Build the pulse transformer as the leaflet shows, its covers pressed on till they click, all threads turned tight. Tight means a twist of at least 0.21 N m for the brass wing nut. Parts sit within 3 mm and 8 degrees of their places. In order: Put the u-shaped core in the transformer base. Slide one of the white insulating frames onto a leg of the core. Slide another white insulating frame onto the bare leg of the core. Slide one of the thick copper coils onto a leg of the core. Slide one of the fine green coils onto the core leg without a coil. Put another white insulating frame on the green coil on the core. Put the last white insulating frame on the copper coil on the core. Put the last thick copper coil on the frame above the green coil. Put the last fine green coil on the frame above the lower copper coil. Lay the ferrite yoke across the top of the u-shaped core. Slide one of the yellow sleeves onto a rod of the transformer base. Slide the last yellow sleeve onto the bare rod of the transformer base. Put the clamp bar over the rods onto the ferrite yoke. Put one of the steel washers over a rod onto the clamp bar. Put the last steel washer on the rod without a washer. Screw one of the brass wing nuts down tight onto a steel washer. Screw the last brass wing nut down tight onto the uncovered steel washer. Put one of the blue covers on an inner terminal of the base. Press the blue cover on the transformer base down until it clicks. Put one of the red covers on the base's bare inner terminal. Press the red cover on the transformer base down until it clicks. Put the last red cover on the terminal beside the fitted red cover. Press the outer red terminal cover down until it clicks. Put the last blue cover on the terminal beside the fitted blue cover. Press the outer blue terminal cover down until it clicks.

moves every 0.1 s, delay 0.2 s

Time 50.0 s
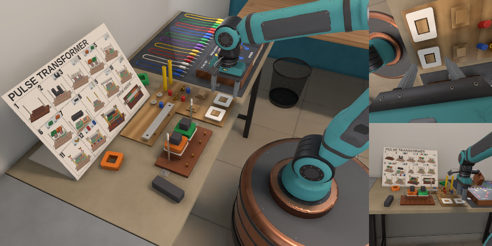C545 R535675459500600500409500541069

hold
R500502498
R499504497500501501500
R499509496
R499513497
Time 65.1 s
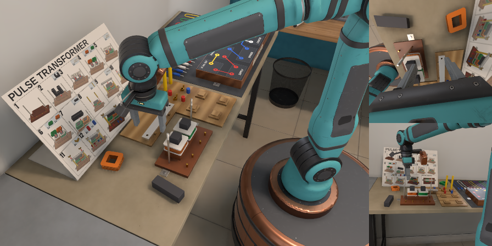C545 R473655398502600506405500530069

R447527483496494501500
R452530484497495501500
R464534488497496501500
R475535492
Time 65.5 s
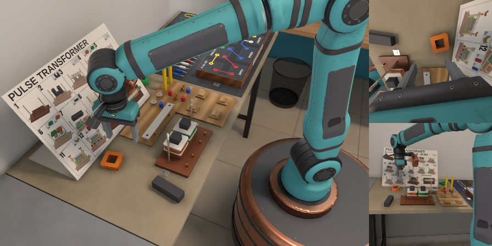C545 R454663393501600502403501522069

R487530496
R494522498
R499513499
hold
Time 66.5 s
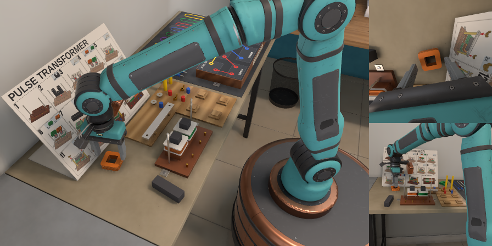C545 R445677390500600500402500520069

R501516500
R501516501
R501513501
hold
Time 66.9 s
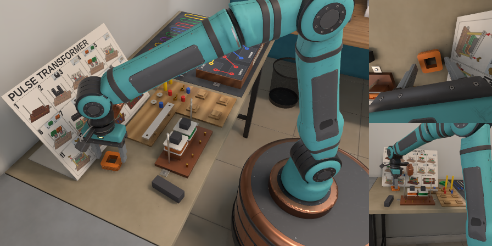C545 R445680390500600500402500520069

R501503500
hold
hold
hold
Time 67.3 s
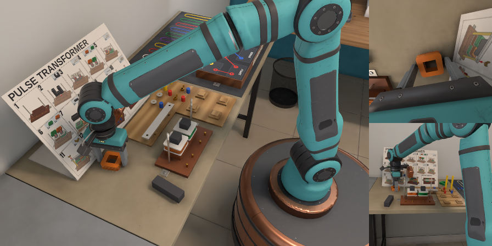C545 R445684390500600500402500520069

R500499500500500500460
R500499500500500500460
R501499500500500500460
R501499500500500500490
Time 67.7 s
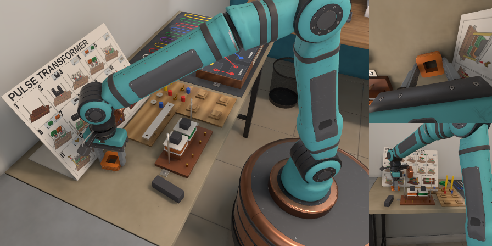C545 R445684390500600500402500520055

R501495501500500500490
R501490501500500500490
R505481502
R511472504500501501500
R522465509500502501500
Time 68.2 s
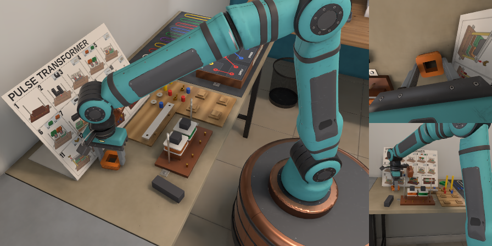C545 R445683390500600500402500520055

R534462514500504501500
R546464519500506500500
R555468522500507500500
R560471524500507499500
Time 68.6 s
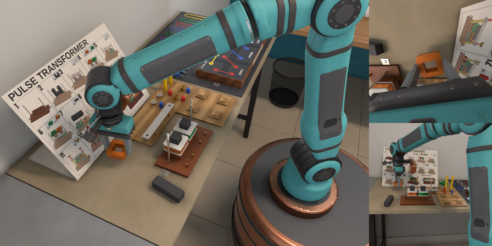C545 R453672393499600500403499523055

R562473524500507499500
R563473525500507499500
R563473525500507500500
R562476524500507500500
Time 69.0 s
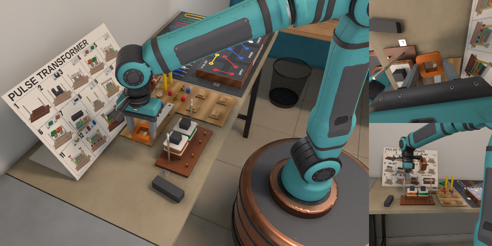C545 R472663401500600500405500531055

R558481523501507500500
R550491520501506499500
R539502516501505499500
R527511511
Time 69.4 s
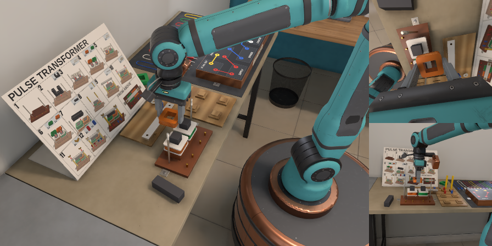C545 R491656409499600500408499538055

R515515506500502500500
R507512502
R503507500
hold
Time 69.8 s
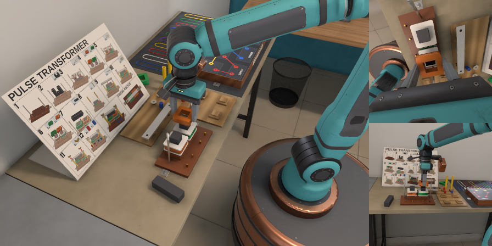C545 R500659413500600500409500542055

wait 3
R500499500
R500501499500499500500
R500502499
R501504499
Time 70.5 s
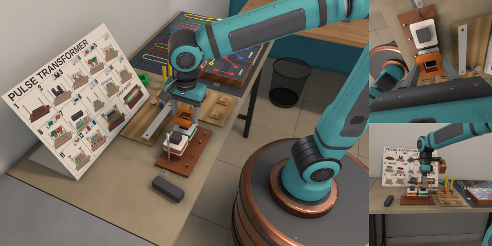C545 R500661413500600500409500542055

R501504500
R501505500
R501505500
R501506500
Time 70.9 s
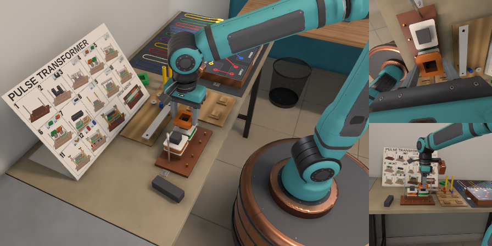C545 R500662413500600500409500541055

R501505500
R501505500
R501505500
R501505500
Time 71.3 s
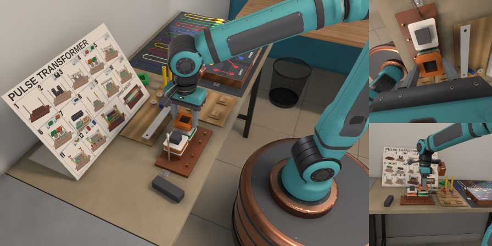C545 R500665413500600500409500541055

R501505500
R501504500
hold
R500501500
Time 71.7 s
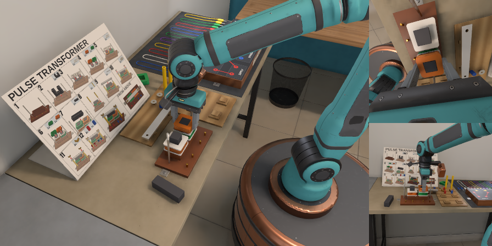C545 R500667413500600500409500541055

hold
hold
R501500500500500500514
R501499500
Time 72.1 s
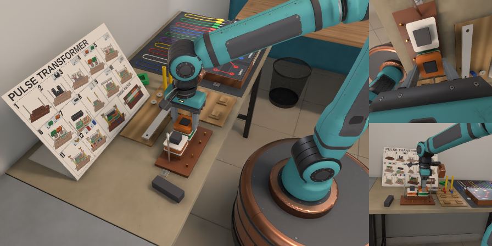C545 R500668413500600500409500541055

hold
hold
R501497500
R501492500
R501485500
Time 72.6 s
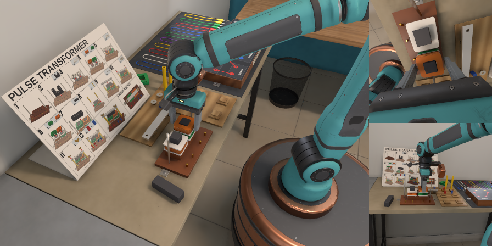C545 R500668413500600500409500541069

R501471500
R500458501
R497450507500502500500
R493449515500505500500
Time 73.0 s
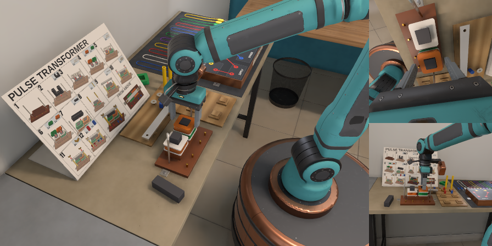C545 R500662413500600500409500541069

R487459528500509500500
R480471540500513500500
R474484552500516500500
R470492560500519500500
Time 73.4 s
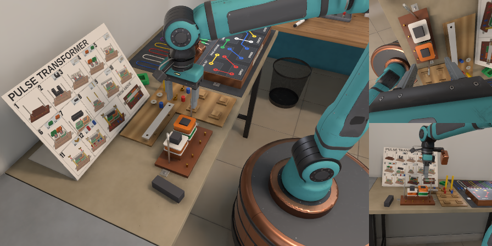C545 R497647418500600500412500547069

R469496565500520500500
R468498567501520500500
R468499567501520500500
R467499567501521500500
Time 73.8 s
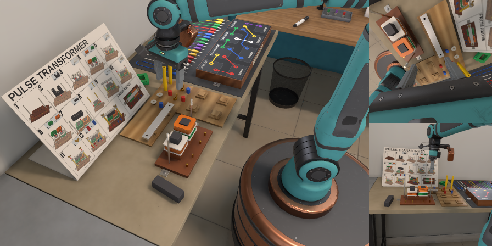C545 R487644437500600499423501564069

R467499567501521500500
R467499567501521501500
R467499566501520501500
R468499566501520501500
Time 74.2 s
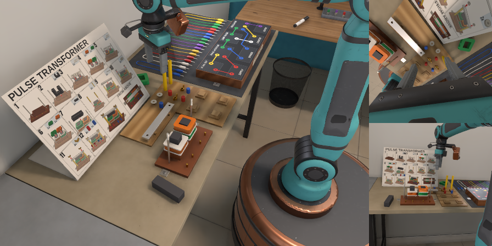C545 R475643459501600500441501580069

R469502563501520500500
R471507558500518500500
R477519547500515500500
R483532535501511500500
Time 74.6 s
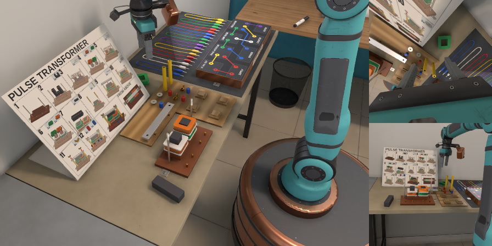C545 R464644481500600500460500592069

R490548522501507500500
R495558511
R499561504
R500556500
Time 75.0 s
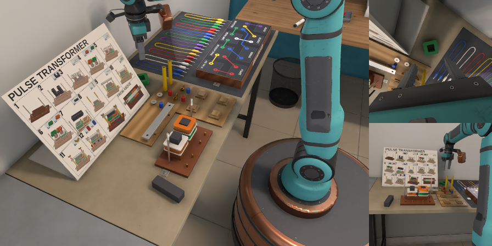C545 R458656492500600500472500596069

R501544499
R501531499
R501516499
hold
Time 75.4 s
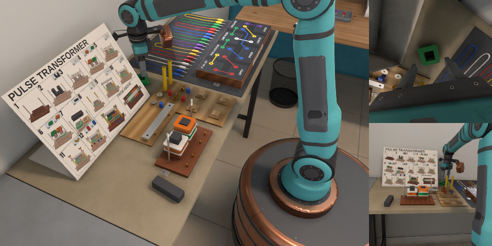C545 R458674493500600500472500596069

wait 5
R501498499
hold
hold
R502501498500501501500
R502504498
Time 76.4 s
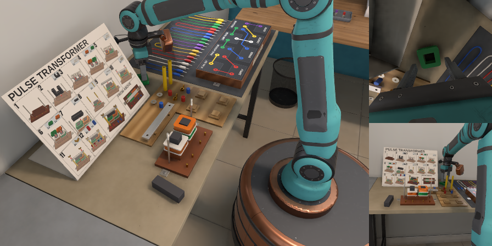C545 R458677493500600500472500596069

R502510498
R501513499
R501514499
R501510499
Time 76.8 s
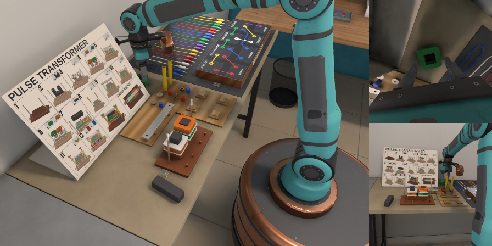C545 R458679492500600500473500596069

R501505499
hold
hold
hold
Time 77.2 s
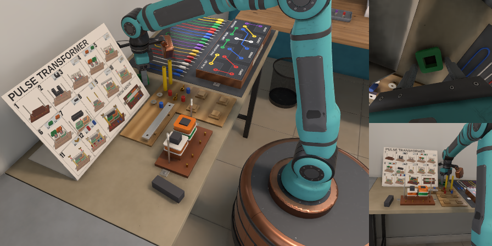C545 R458682492500600500473500596069

R501499500500500500460
R501499500500500500460
R501499499500500500460
R501499499500500500490
R501498499500500500490
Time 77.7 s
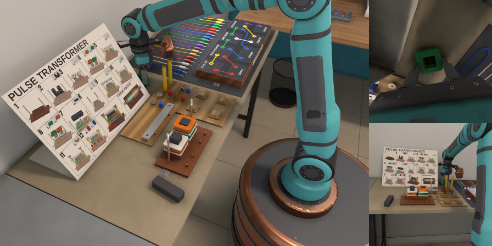C545 R458683493500600500473500596055

R501493499500500500490
R501485499
R501470499
R501456499
R502443499500499500500
R505436498500497500500
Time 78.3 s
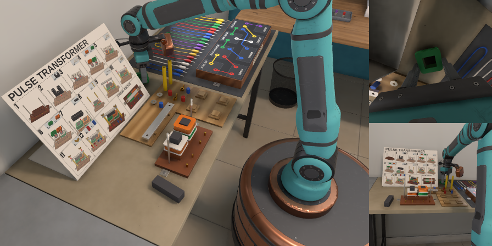C545 R458679492500600500473500596055

R511437493500493500500
R517444486500489500500
R523458474500485500500
R526471461500483500500
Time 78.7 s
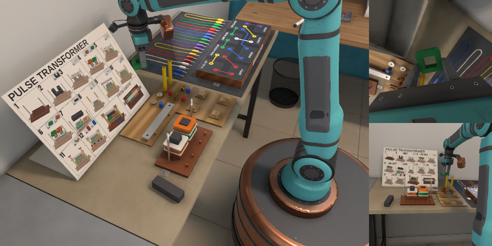C545 R459660492500600500470500595055

R526484448500483500500
R524492438500483500500
R523498433500484500500
R523500431500484500500
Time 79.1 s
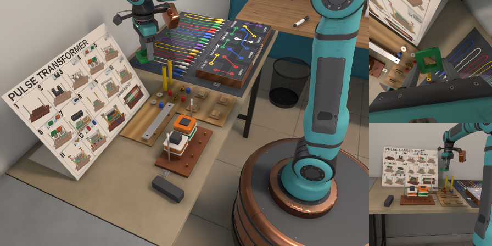C545 R467649481500600500454500589055

R523500431500484500500
R523499431499484500500
R523499431499484500500
R523500431499485500500
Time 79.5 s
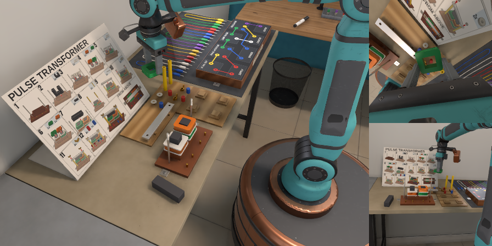C545 R475649459500600501438499579055

R523500430499485500500
R522500430499484500500
R522500430499484500500
R522500431499484500500
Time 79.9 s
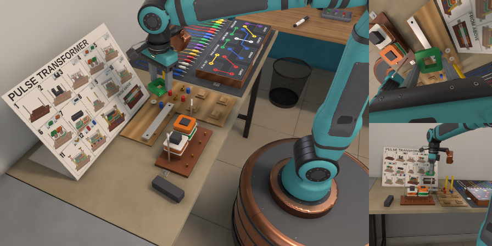C545 R482650437500600500425500566055

R521503435500485500500
R520508440500486500500
R516515451499489500500
R512520464499492500500
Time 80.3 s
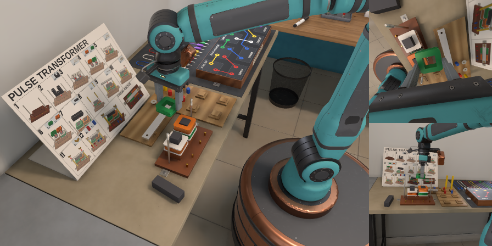C545 R490650412500600501413500550055

R507521478
R504519489
R502512496
R501505499
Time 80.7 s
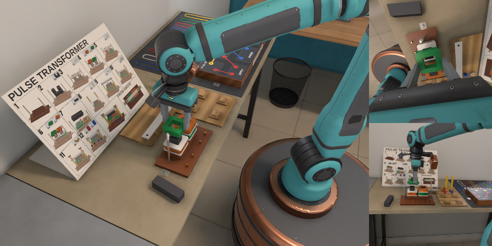C545 R494656401500600500409500542055

hold
hold
hold
hold
R500499501
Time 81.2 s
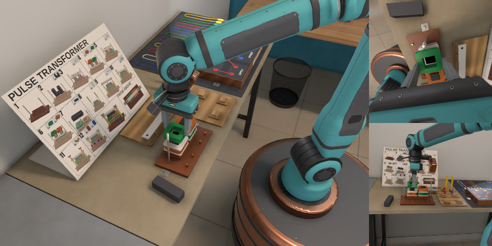C545 R494659400500600500409500542055

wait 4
R501499500
R501500501
R501502501500499500500
R501504501
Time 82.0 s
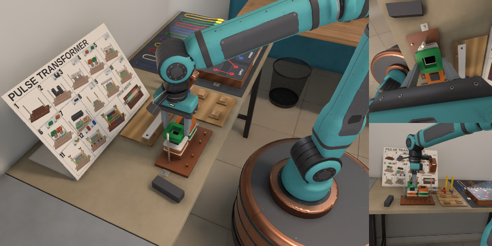C545 R494660400500600500409500542055

R501505500
R501506500
R501506500
R501506500
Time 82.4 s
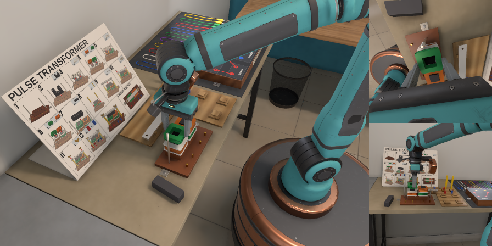C545 R494661400500600500409500541055

R500506500
R500506500
R501506500
R501505500
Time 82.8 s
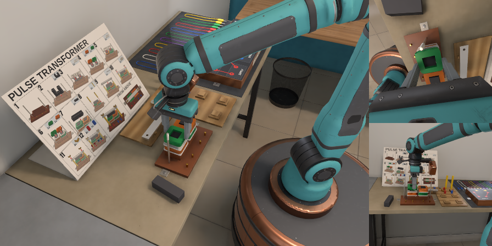C545 R494664400500600500409500541055

R501504500
R501502500
hold
hold
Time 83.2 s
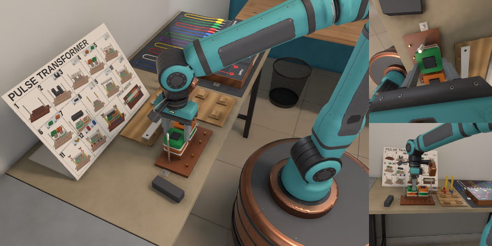C545 R494666400500600500409500541055

R501500500500500500510
R501499500500500500509
hold
hold
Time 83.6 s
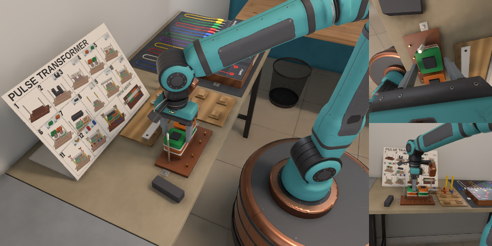C545 R494666400500600500409500541065

R501496500
R501490500
R501482498500498500500
R500475495500493500500
R498474487500484500500
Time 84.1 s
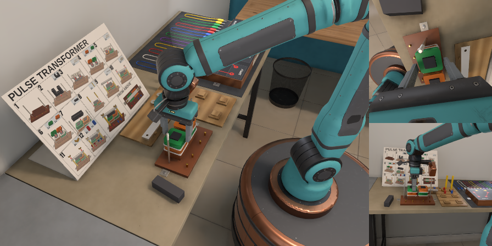C545 R494665400500600500409500541064

R496479477500473500500
R494489466500462500500
R493499456500451500500
R493507450500444500500
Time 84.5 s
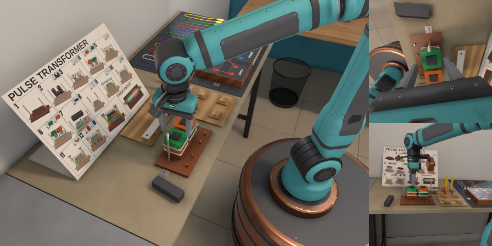C545 R493658396500600500404500527064

R492511448500441500500
R492515449499442500500
R493520453499446500500
R494525461499455500500
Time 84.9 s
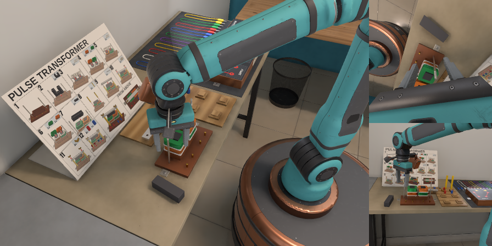C545 R491659381500600501405501468064

R496530470499467500500
R498530481499479500500
R499526491
R500518497499496501500
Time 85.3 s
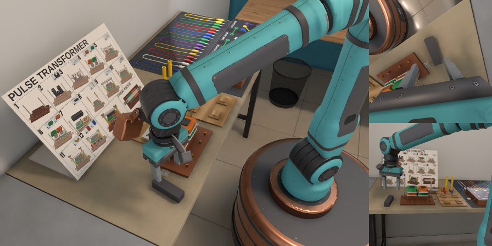C545 R489667367500600501436501423064

hold
hold
R501500500500500500500
hold
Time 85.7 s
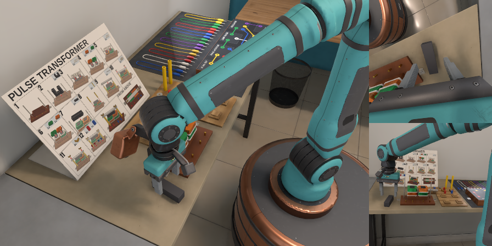C545 R488674365500600500443500418064

hold
R501503501500500500478
R501508501
R501516501
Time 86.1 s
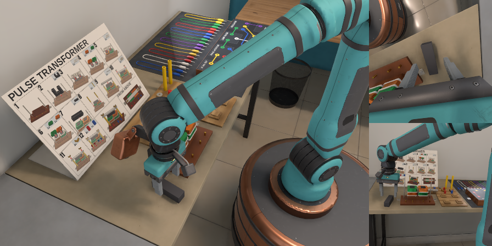C545 R488674364500600500443500418064

R500521500
R500520500
R501516500
R501509500
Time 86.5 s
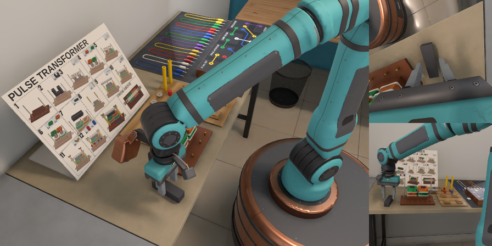C545 R488679365500600500443500418042

hold
hold
hold
R501499501
